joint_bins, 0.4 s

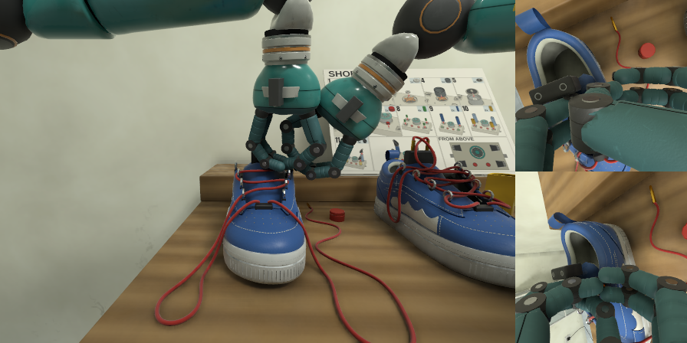R joints 95 70 -61 116 -99 50 0, 548 -60 105, 36 57 -74, -18 -74 -65, 0, tips 0 -7 128, 12 6 129, -12 6 130. L joints 113 34 -66 94 -104 95 -32, 529 -41 101, 27 -4 -96, -42 -90 -8, 0, tips 0 6 129, 12 -6 130, -12 -3 131. Torso joints 378. Base. Head 0 10. Camera 188 0 158, 98 0 -17, 0 -100 0

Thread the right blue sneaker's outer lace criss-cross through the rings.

128 128 128 128 128 128 128 0 128 128 128 128 128 128 128 128 128 128 128 128 128 128 128 128 11 128 134 130 128 123 129 128 122 129 128 128 128 128 128 128
